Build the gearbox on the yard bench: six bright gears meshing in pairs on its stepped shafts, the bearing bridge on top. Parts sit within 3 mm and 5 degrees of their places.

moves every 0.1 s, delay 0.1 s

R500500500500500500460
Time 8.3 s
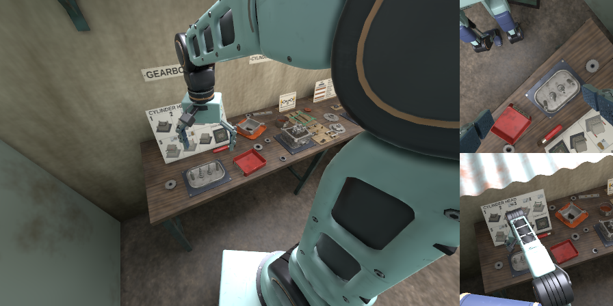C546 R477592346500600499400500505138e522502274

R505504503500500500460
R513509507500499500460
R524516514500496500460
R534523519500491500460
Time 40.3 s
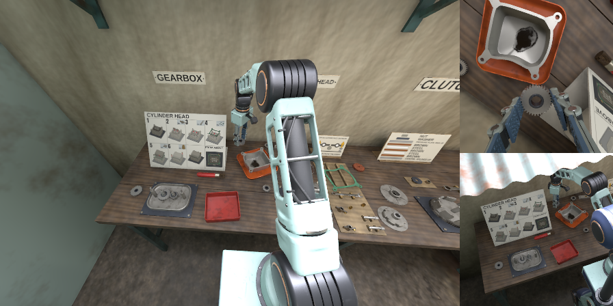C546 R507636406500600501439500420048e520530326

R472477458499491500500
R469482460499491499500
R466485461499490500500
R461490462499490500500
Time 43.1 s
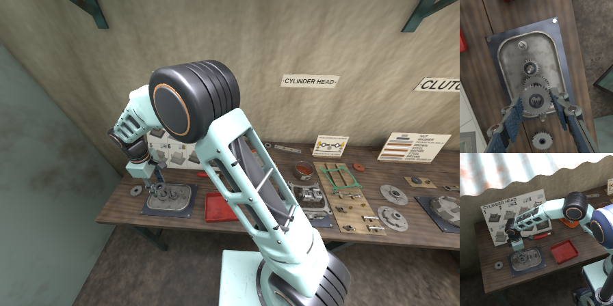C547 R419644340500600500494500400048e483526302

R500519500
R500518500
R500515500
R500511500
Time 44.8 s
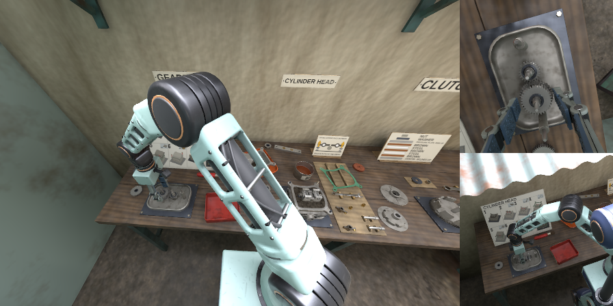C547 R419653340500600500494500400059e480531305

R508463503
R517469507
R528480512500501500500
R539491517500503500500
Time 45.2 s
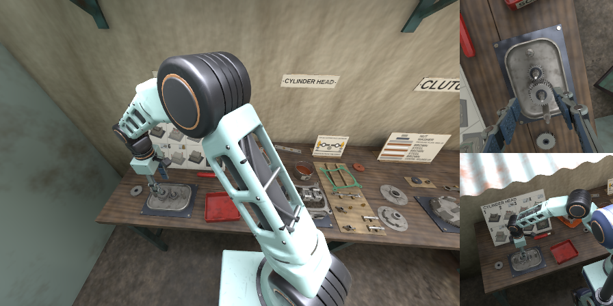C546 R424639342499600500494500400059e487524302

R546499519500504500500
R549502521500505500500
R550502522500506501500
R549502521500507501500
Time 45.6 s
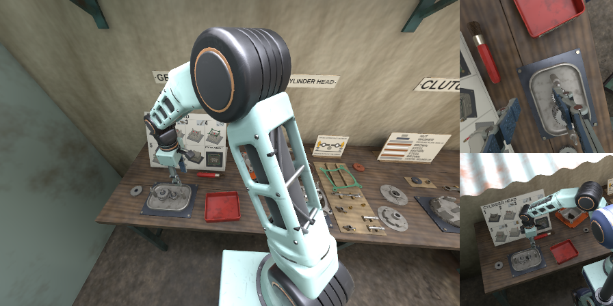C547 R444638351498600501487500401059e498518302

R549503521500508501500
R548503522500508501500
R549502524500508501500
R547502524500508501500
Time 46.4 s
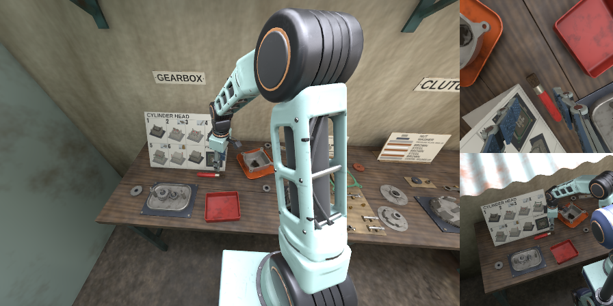C546 R485640372494600502464500407059e516515307

R544503531501508501500
R542502533501508501500
R543502534501508501500
R542502535501508501500
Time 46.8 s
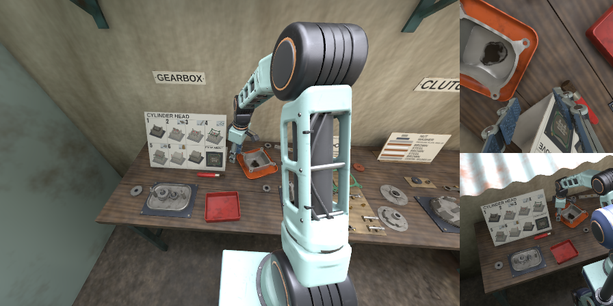C547 R504641386492600504453500411059e523518313

R541503535501508501500
R540503535502508501500
R541502535502508501500
R540502534502508501500
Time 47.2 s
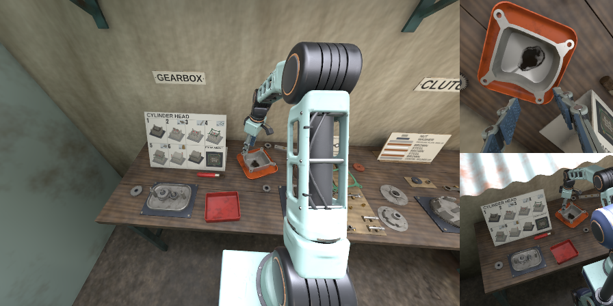C546 R524642403491599506442500419059e532527323

R540503535502508501500
R540503535501507501500
R540503534501506501500
R539509533502505501500
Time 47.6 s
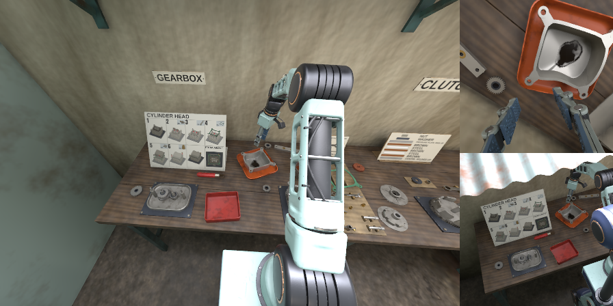C547 R539643416490599508435499424059e538535330

R535516530502503500500
R527527524
R518534516501501500500
R509531508
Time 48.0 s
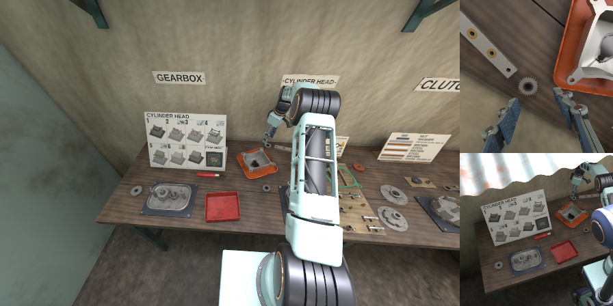C547 R552652428489599509432499427059e545550339

R503523504
R500511501
R500504500
R500500500
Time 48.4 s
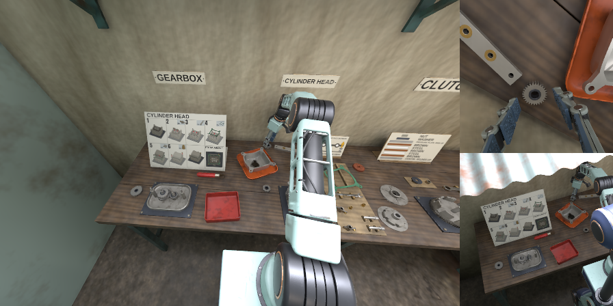C547 R554661429489599510431500428059e547558342

hold
R499501500
R500506500
R501512501
R501514501
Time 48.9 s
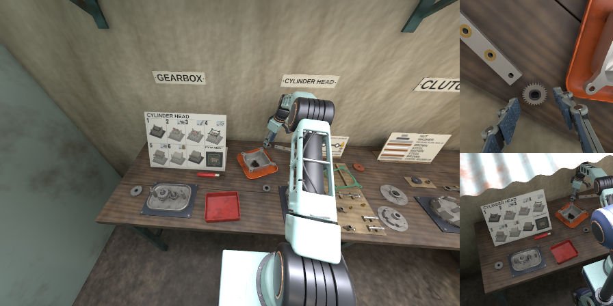C546 R554662429489599510431500428059e547558342

R500512500
hold
R500502500
R500500500
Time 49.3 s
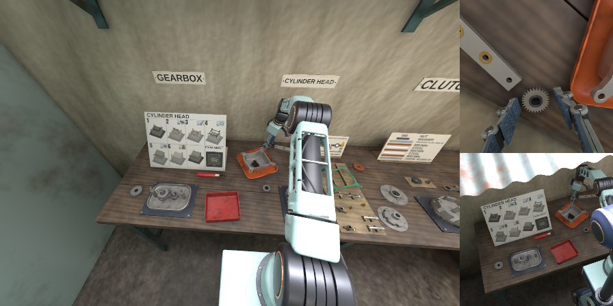C547 R554666429489599510431500428059e547561343

R500500500500500500460
R500500500500500500460
R500500500500500500460
R500500500500500500460
R500500500500500500460
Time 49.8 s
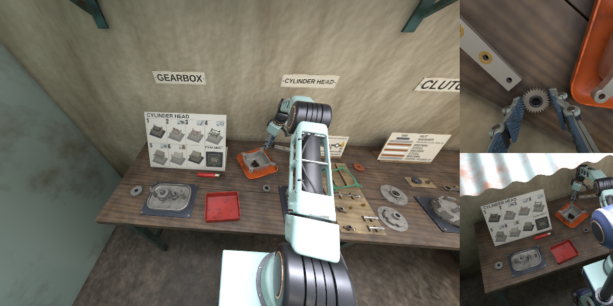C547 R554666429489599510431500428041e547561343

hold
hold
hold
R500490500
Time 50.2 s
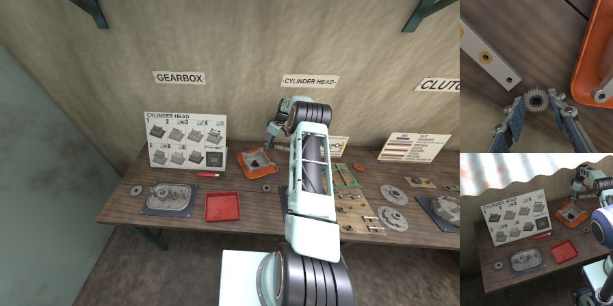C546 R554666430489599510431500428040e547561343

R499477500
R497461498
R494453495
R486454490
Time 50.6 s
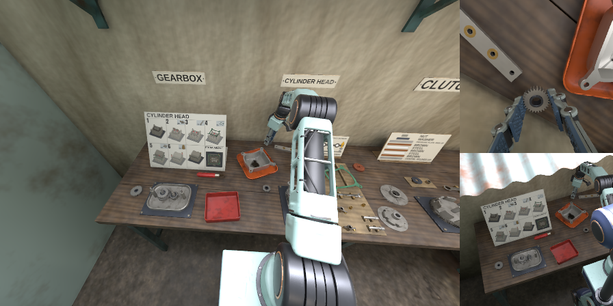C547 R553655429489599511431500428040e547555341

R476461483499500500500
R466472476
R459483471
R456492468e476468478
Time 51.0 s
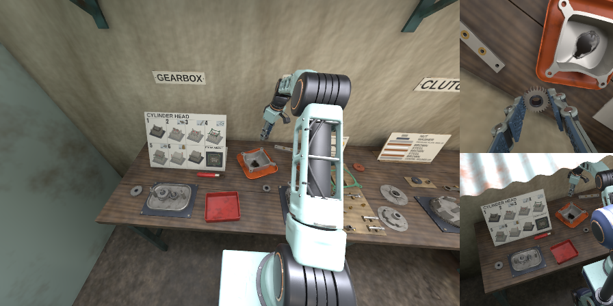C546 R542640421490599511431501428040e541540333

R455496467
R455498467
R454498467
R455498468499499500500
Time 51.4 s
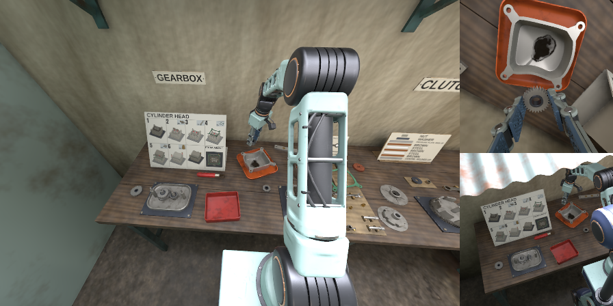C546 R522638406490599511431501428040e532527323

R454498467499498500500
R455498467499495500500
R454498467499492501500
R453498467499489501500
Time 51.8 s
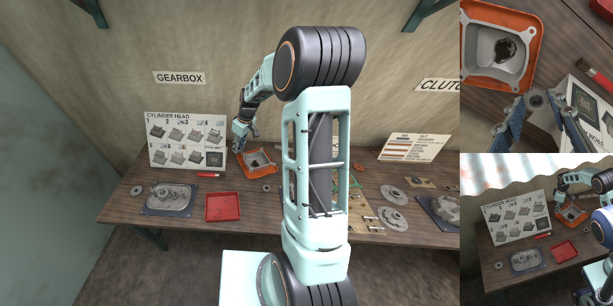C547 R503637392490599510435501424040e524519314

R454498467500486500500
R454498467500485500500
R455498467500485500500
R454499467499485500500
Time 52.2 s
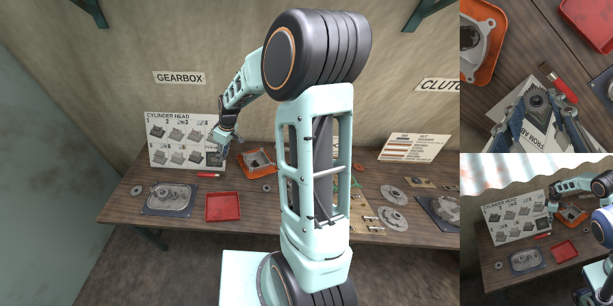C546 R483637377488599508452501412040e518515307

R454498467499486501500
R454498467499486501500
R454498466500485500500
R454498467500485500500
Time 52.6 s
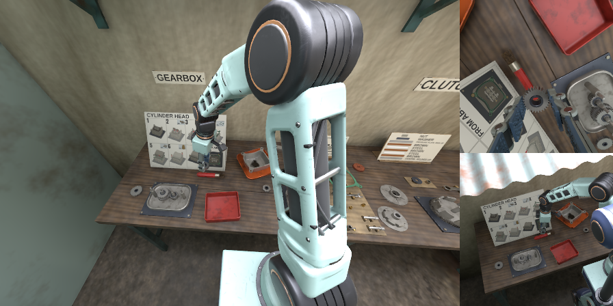C546 R463636363486599504472500404040e513513303

R454498467499486501500
R454498467499487501500
R456499468500488500500
R459500471500491500500
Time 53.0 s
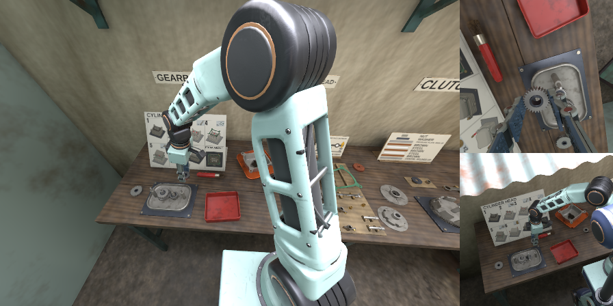C547 R443635348486599501492500400040e507514300

R467503476500495501500
R480509486
R490514493
R497511498
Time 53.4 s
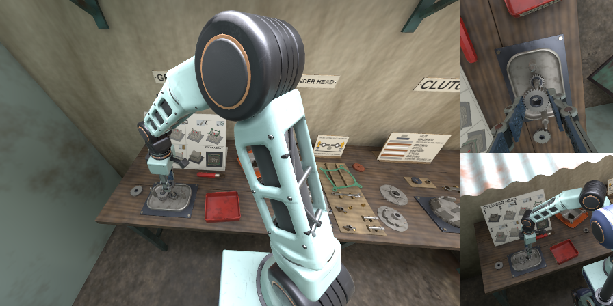C546 R431638339486599500499500400040e500515299

hold
hold
hold
R500505499
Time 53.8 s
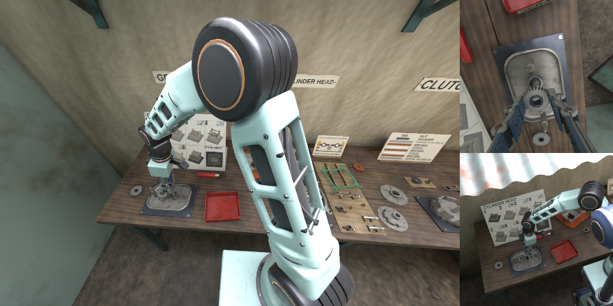C546 R431640339485599500499500400040e499516300

R500510499
R500513500
R500513500
R500517500e491507503
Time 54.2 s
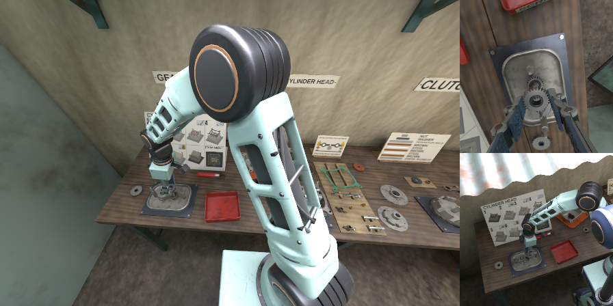C547 R431644339485599500499500400040e498518302

R500520500e490508504
R500518500e492508506
R500514500
R501512500
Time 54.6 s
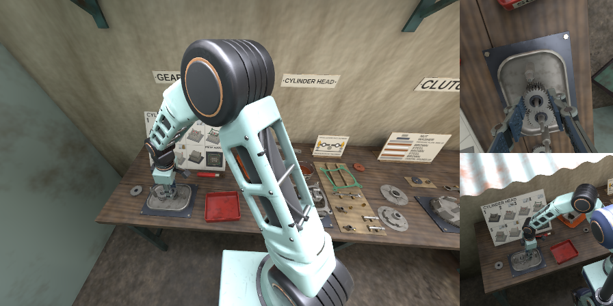C547 R431652339485599500499500400040e494521304

R500510500
R500506500
hold
hold
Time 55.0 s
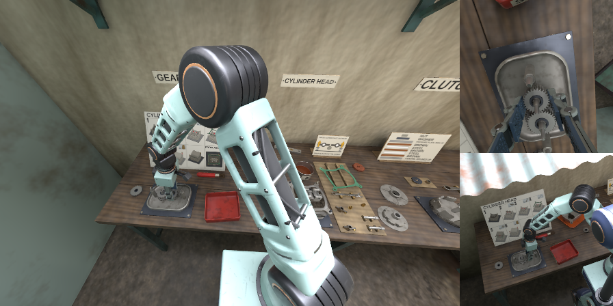C546 R431655339485599500499500400040e492523305

R500502500500500499512
hold
R500502500500500500500
hold
hold
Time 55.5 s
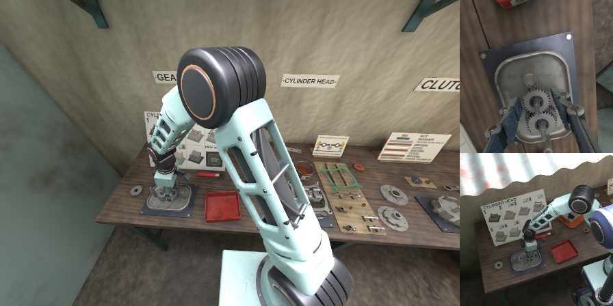C547 R431656339486599500499500400052e492523305

hold
R500489500
R501478500
R504468500
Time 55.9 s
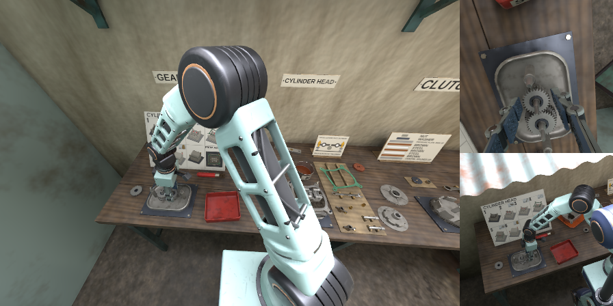C547 R431652339485599500499500400052e494521303

R508464501
R518471502
R528483503
R540496505500500499500
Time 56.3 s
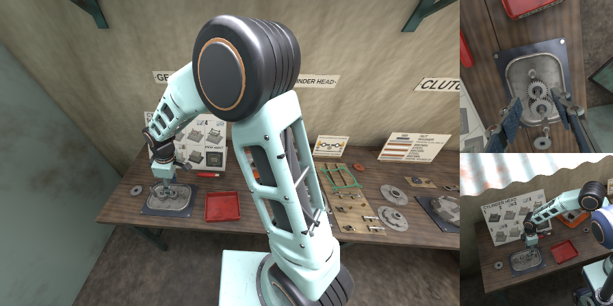C546 R435640339485599500499500400052e500515299

R548505507500501498500
R553509507499501497500
R554509507499501497500
R553509507500501497500
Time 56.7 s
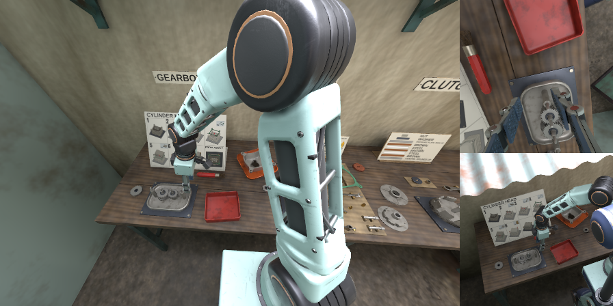C546 R454641342487599500498500400052e510511297

R552510506500500497500
R553509506500500497500
R553509506500501497500
R553509507500501497500
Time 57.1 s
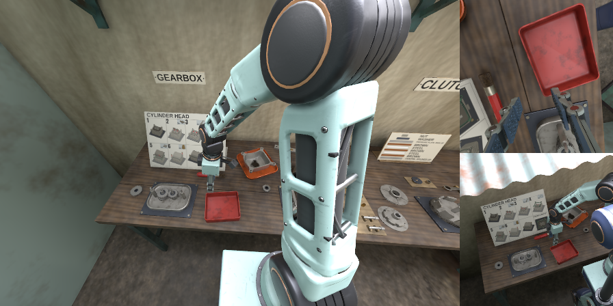C547 R477645345491600500497500400052e518509297

R552509507500501496500
R553509506500501496500
R552509506500501497500
R553509506500501497500
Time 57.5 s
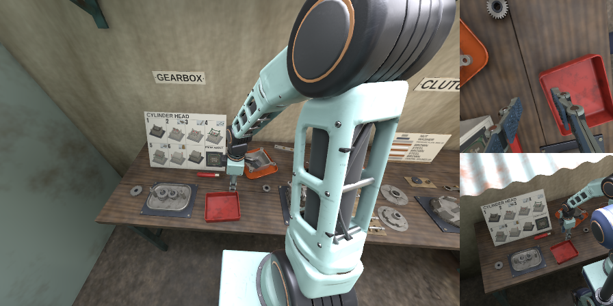C546 R503649348495600500496500400052e526509298

R553509507500501497500
R553509507500501497500
R552509507500501497500
R545510506
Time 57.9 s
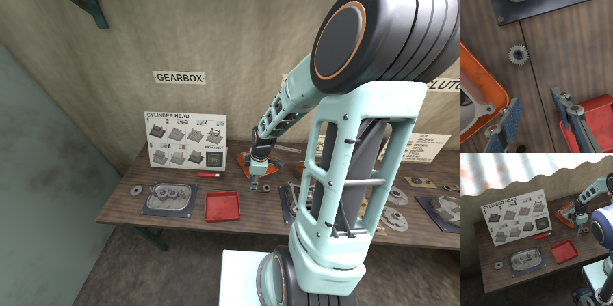C546 R523653351498600500494500400052e532510301

R537512504
R523514502500500499500
R511516501
R503510501
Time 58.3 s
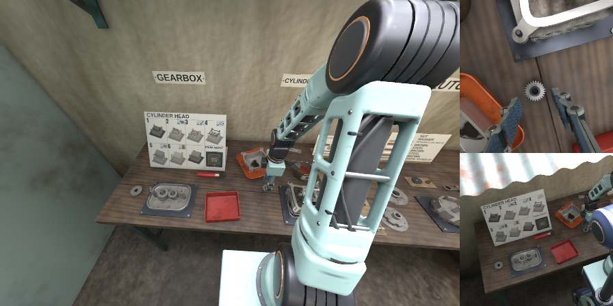C546 R539658353499600500494500400052e539514305

hold
R500500500
hold
R500501500
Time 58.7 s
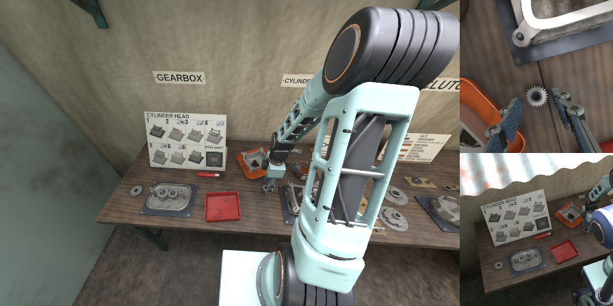C546 R540660353500600500494500400052e539515308

R499506500
R498512500
R499514500
R500511500
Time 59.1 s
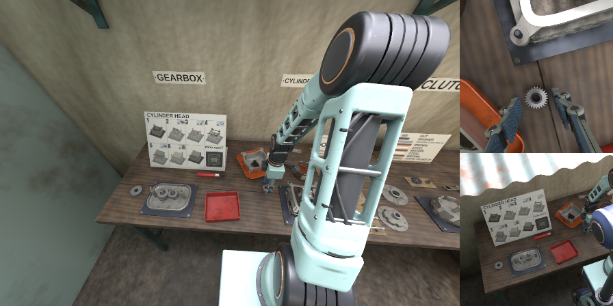C546 R539663353500600500494500400052e539516310

hold
R500501500
R500500500
R500500500500500500460
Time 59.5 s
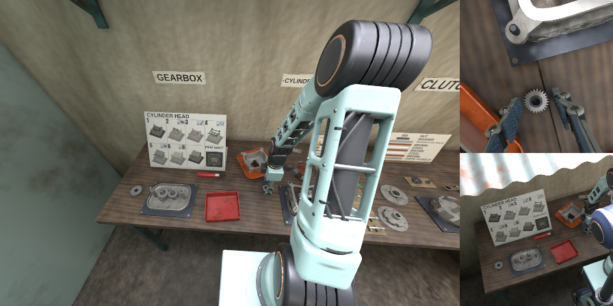C546 R540666353500600500494500400052e540518312

R500500500500500500460
R500500500500500500460
R500500500500500500460
R500500500500500500490
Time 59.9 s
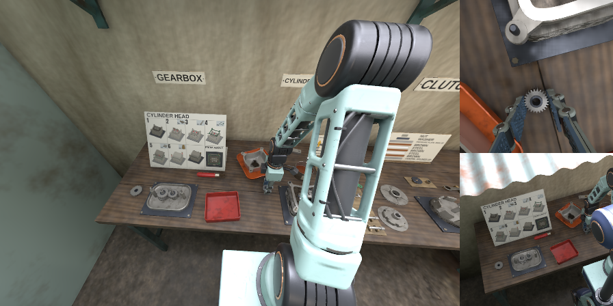C546 R539666353500600500494500400036e540518312

R500500500500500500490
R500500500500500500490
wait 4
R500491500e494494493
R499481500e493489485
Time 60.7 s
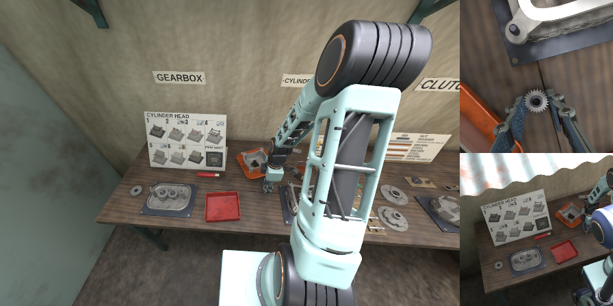C546 R539666353500600500494500400036e540518312

R493474499e493486480
R484473498e491485478
R470478497
R459485496
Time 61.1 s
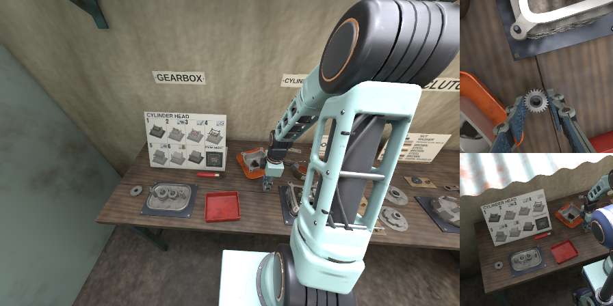C546 R536656352500600500494500400036e536512304

R452489495
R448490495
R447489495
R447489495
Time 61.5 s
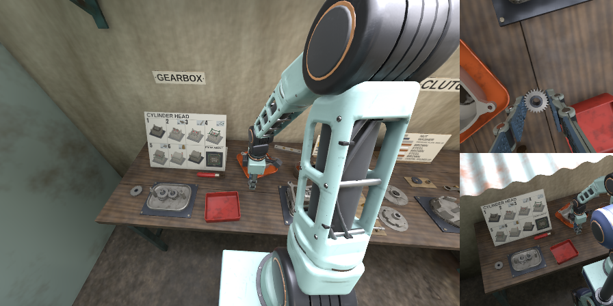C546 R517651350501600500494500400036e527510299

R447489495
R447489495
R448489495
R447489495
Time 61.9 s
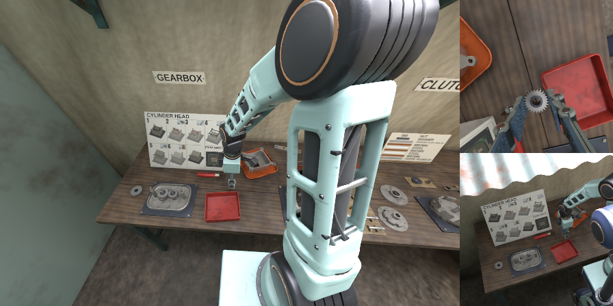C547 R491645348501600500494500400036e517509296

R448489494
R449489494
R448489494
R447489495
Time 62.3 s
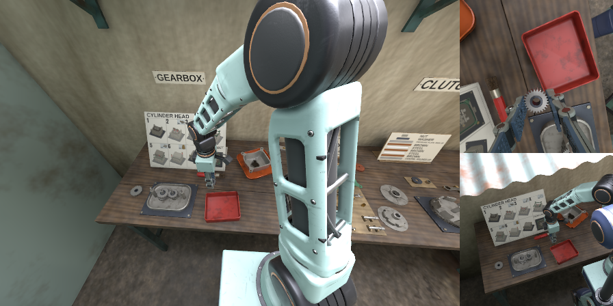C546 R472641345501600500494500400036e512510296

R448489495
R449489495
R447489494
R448489495
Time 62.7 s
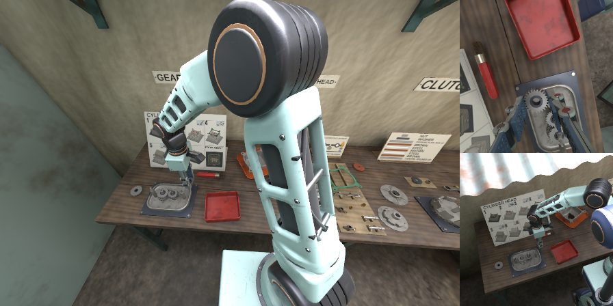C547 R449636343501600500494500400036e502514298

R449490495
R452493495e474514502
R461503496
R472512497
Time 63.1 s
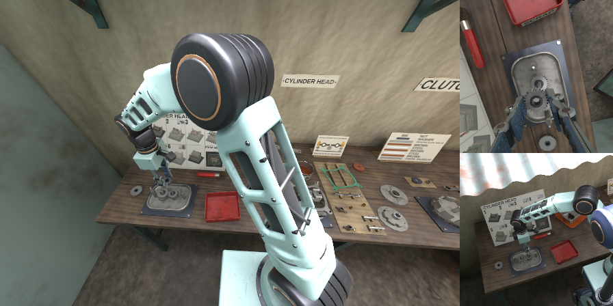C547 R427632340501600500494500400036e491520299

R485519499
R494518500
R498511500
hold
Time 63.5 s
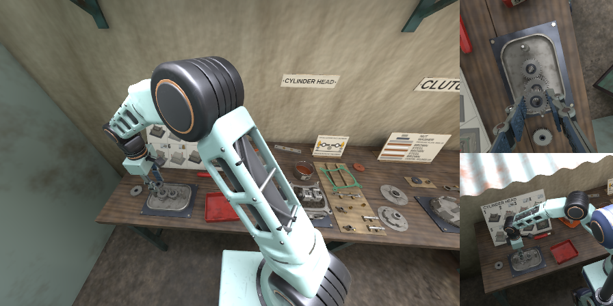C547 R419639340501600500494500400036e485525302

hold
R501504500
R501509500
R501511500
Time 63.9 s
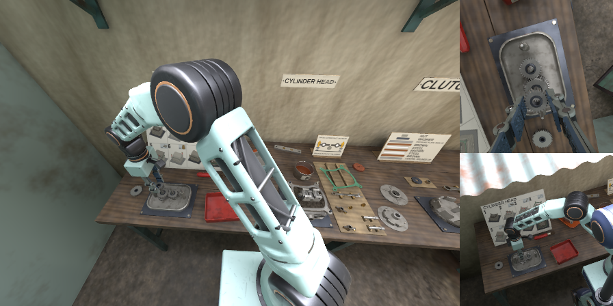C546 R419641340500600500494500400036e484526302

R500511500
R500513500
R500514500
R500513500
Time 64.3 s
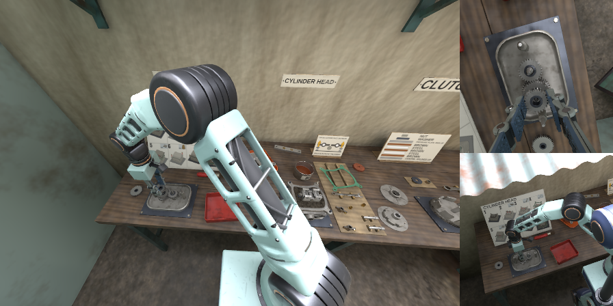C547 R419647340501600500494500400036e483528303

R500511500
R500509500
R500508500
R500505500
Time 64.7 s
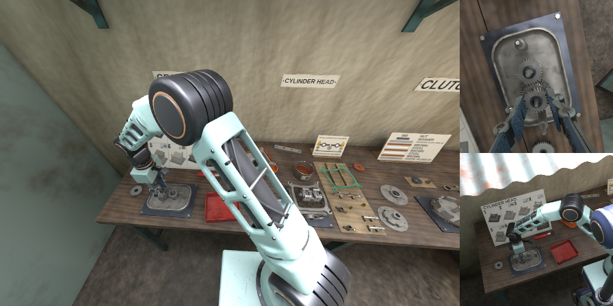C547 R419652340500600500494500400036e481530305

hold
hold
R501502500500500500511
hold
hold
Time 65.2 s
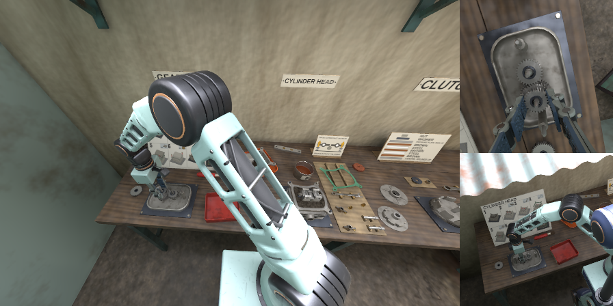C546 R419652340500600500494500400036e481530305

R500500500
hold
hold
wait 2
R500490500
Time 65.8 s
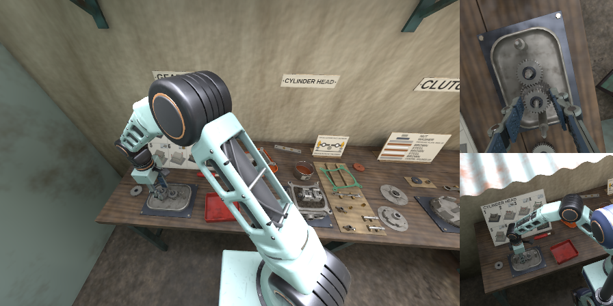C547 R419652340500600500494500400047e481530305

R499479500
R497472500
R493474501500500500523
R483487503
